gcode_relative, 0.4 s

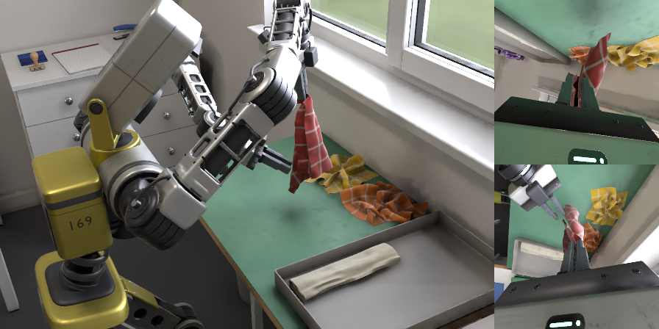R 490 12 326, 14 0 -99, 78 61 11, 3. L 446 15 141, 72 -49 -50, 56 83 0, 17. Base. Camera -151 -1078 875, 35 79 -50, 90 -44 -5

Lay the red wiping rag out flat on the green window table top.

T1 G91 G1 X0.0 Y0.0 Z0.0 A0.0 B0.0 C0.0 S5.5
T2 G91 G1 X14.5 Y-9.9 Z-3.2
